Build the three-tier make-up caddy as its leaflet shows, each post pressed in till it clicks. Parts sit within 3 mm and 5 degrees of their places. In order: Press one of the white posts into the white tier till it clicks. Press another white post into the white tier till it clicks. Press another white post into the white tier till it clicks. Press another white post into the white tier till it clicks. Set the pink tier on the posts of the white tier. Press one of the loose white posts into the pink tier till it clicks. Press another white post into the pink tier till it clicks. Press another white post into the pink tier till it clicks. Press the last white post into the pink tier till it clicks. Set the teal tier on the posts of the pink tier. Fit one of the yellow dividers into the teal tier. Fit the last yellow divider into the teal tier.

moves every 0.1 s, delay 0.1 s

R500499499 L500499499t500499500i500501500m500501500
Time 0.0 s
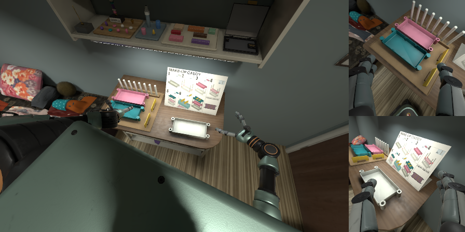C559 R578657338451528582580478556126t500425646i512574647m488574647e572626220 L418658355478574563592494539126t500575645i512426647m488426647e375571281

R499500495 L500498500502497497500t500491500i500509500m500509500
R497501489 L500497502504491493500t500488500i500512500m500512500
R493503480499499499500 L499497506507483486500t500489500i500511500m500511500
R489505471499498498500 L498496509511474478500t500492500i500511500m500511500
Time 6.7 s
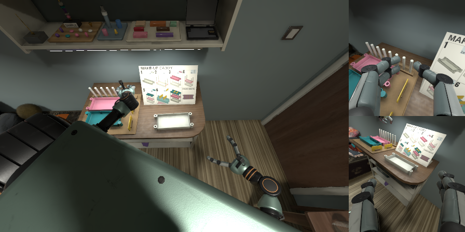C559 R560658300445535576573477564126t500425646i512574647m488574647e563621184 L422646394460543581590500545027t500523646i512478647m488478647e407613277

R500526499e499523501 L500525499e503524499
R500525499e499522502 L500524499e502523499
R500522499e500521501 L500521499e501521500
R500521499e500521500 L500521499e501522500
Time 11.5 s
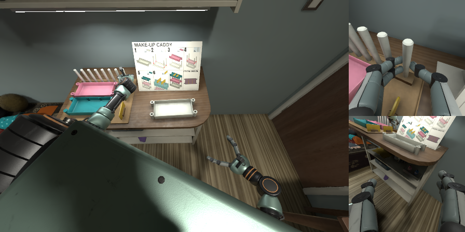C559 R560658300445535576573477564126t500425646i512574647m488574647e562621184 L417647421463544582591500541010t500513645i512486646m488486646e417612297

L500484498
L502478495500501500500
L506475489500503499500
L516478477500508500500
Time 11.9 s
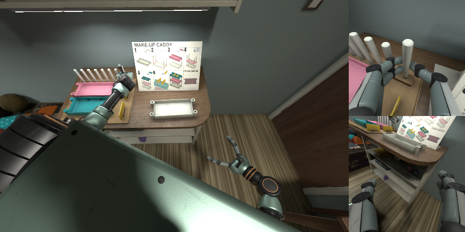C559 R560658300445535576573477564126t500425646i512574647m488574647e562621184 L418641420464544582592500540010t500513645i512486646m488486646e414611297

L527484466500513500500
L536489462500516500500
L543492464500517500500
L546494470499518500500
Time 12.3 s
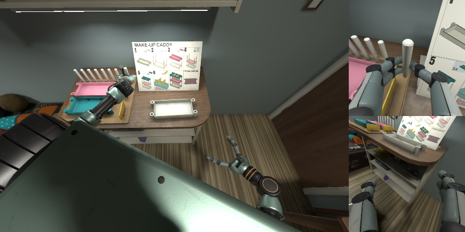C559 R560658300445535576573477564126t500425646i512574647m488574647e563621184 L430635407481544588598500522010t500513645i512486646m488486646e403607288

L549496474499519500500
L551497478500520500500
L552498481500520499500
L553497483500520499500
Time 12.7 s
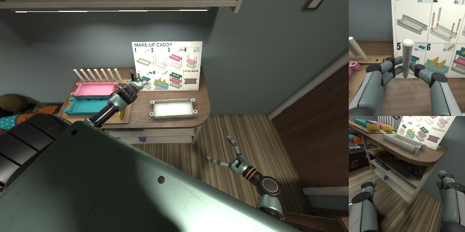C559 R560658300445535576573477564126t500425646i512574647m488574647e563622184 L452634397505545589600501494010t500513645i512486646m488486646e402609281

L554497485500519500500
L555498486500520500500
L554498487500520499500
L553498488500520499500
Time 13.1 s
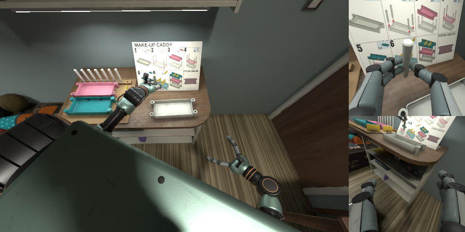C559 R560658300445535576573477564126t500425646i512574647m488574647e562622184 L475633391529545584594500467010t500513645i512486646m488486646e412617277

L553498488500520500500
L553499488500520500500
L554499487500520500500
L554499486500520499500
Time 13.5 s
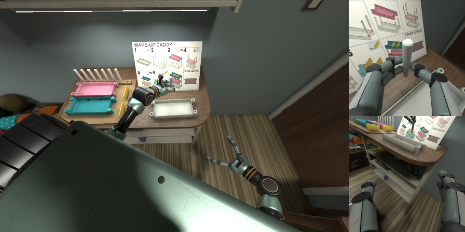C559 R560658300445535576573477564126t500425646i512574647m488574647e562622184 L498633386552545573582500442010t500513645i512486646m488486646e426623276

L553500485500520499500
L550500485500519500500
L547499486501518500500
L536499489501514499500
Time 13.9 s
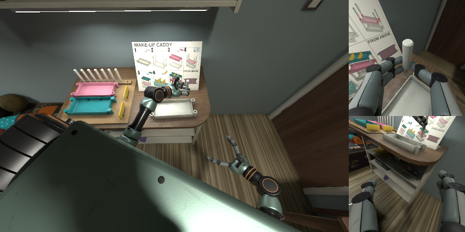C559 R560658300445535576574477564126t500425646i512574647m488574647e562621184 L521633380570544556563500422010t500513645i512486646m488486646e443626278

L523500492500510499500
L511500496
L503499498
hold
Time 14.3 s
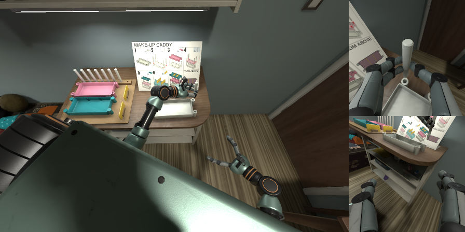C559 R560658300445535576574477564126t500425646i512574647m488574647e562621184 L530633377576543548553500415010t500513645i512486646m488486646e452626279

hold
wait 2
L499500500
hold
L499499500
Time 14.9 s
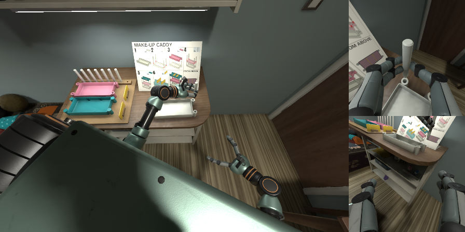C559 R560658300445535576573477564126t500425646i512574647m488574647e562621184 L530633377576543548553500415010t500513645i512486646m488486646e452626280

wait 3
L499505499499500501500
L499511499498500502500
L500514499498500503500
L500513499
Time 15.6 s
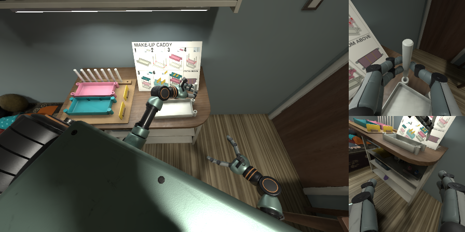C559 R560658300445535576573477564126t500425646i512574647m488574647e562621184 L529636378576545547553499415010t500513645i512486646m488486646e452626280

L499511499
L499510499
L499510499
L499511499
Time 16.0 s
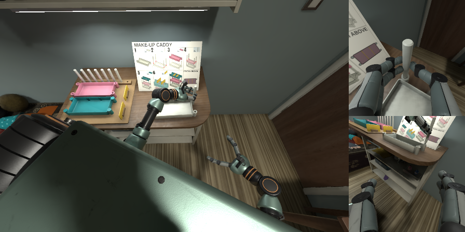C559 R560658300445535576573477564126t500425646i512574647m488574647e562621184 L529641378575547547553500415010t500513645i512486646m488486646e452626279

L499511500
L499510500
L499510499
hold
